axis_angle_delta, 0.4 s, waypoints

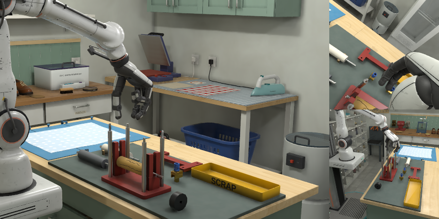R 541 33 267, -14 2 -99, 99 -1 -14, 56, tips 22 27 177, 34 105 178, 9 105 178, -14 57 94, -30 55 84. Base. Camera -561 -1324 660, 67 71 -21, 73 -68 1

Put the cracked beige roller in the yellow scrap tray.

position: -0.4 -3.8 -6.8; rotation: -0.22 -0.97 0.06 2.6; gripper: 5.6; thumb: 0.0 0.0 0.0; index: 0.0 0.0 0.0; middle: 0.0 0.1 0.0; ring: 0.0 0.0 0.0; little: 0.1 -0.1 -0.1
base: 0.0 0.0 0.0
